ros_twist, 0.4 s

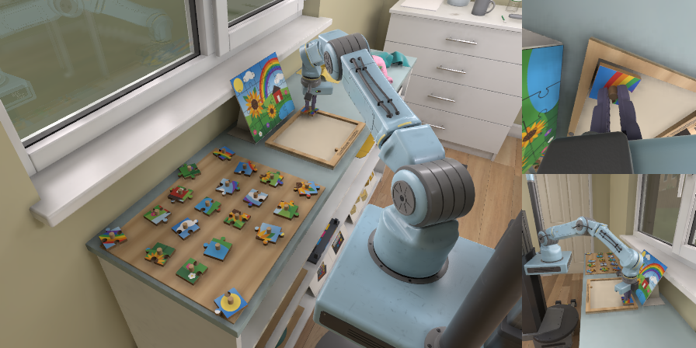R 534 -512 846, 0 0 -100, -84 -54 1, 10. Base. Camera 72 604 1504, 40 -67 -63, -86 -51 0

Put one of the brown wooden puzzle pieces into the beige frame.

twist: {linear: {x: 0.003, y: 0.001, z: -0.017}, angular: {x: 0.00, y: 0.00, z: 0.00}}
gripper: {position: 0.007}
cmd_vel: {linear: {x: 0.000, y: 0.000}, angular: {z: 0.000}}
